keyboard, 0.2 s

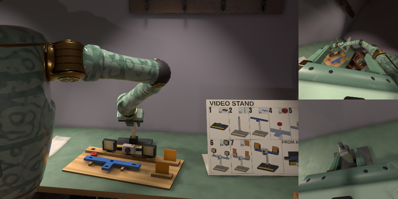R -69 520 1440, 10 67 74, 99 -1 -12, 36. L -606 140 1210, 97 10 20, 22 -39 -89, 110. Camera 626, 0 27 96, 100 -1 0

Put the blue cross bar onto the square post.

R> a2 r7 s20 z12
